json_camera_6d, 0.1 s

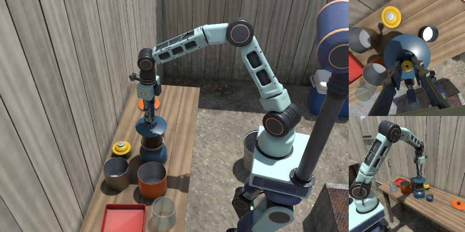R -104 -5 1426, 0 74 68, 35 -63 69, 26. Base. Camera 1236, -1 -74 -67
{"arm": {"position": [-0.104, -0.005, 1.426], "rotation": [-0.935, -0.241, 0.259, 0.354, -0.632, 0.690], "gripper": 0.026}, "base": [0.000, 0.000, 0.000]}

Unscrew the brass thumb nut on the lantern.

{"arm": {"position": [-0.103, -0.005, 1.426], "rotation": [-0.936, -0.241, 0.259, 0.353, -0.633, 0.689], "gripper": 0.037}, "base": [0.000, 0.000, 0.000]}
